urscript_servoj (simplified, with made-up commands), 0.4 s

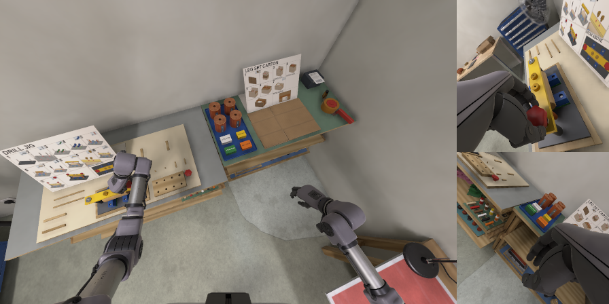R joints -34 41 129 41 -52 -14, 310 -319 188, 0 0 -100, 82 57 0, 22, tips 15 29 124, 22 66 126, 5 65 125, -11 40 66, -27 38 60. L joints 10 19 79 -14 -107 115, 389 512 155, 0 0 -100, 55 -83 0, 32, tips 15 -21 124, 22 -68 126, 5 -68 125, -11 -40 65, -27 -38 59. Torso joints 638. Base. Head 0 66. Camera 220 0 928, 41 0 -91, 0 -100 0
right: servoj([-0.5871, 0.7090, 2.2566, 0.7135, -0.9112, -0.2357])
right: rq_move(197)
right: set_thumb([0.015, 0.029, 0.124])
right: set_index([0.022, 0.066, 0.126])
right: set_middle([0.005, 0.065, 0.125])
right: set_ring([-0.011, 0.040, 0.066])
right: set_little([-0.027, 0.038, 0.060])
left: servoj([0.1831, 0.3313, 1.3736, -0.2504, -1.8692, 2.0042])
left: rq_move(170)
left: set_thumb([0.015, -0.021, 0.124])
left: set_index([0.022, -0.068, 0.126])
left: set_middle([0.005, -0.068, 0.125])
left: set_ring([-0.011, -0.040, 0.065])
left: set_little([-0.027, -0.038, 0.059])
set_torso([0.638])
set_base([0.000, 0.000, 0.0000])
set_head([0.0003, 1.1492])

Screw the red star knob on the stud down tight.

right: servoj([-0.5873, 0.7065, 2.2571, 0.7126, -0.9125, -0.2368])
right: rq_move(198)
right: set_index([0.023, 0.067, 0.125])
right: set_little([-0.027, 0.037, 0.059])
left: servoj([-0.0296, 0.3791, 1.6010, -0.2709, -1.5512, 1.5504])
left: rq_move(213)
left: set_thumb([0.017, -0.046, 0.117])
left: set_index([0.021, -0.055, 0.122])
left: set_middle([0.005, -0.056, 0.121])
left: set_ring([-0.011, -0.040, 0.061])
left: set_little([-0.027, -0.038, 0.056])
set_base([0.000, 0.000, 0.0003])
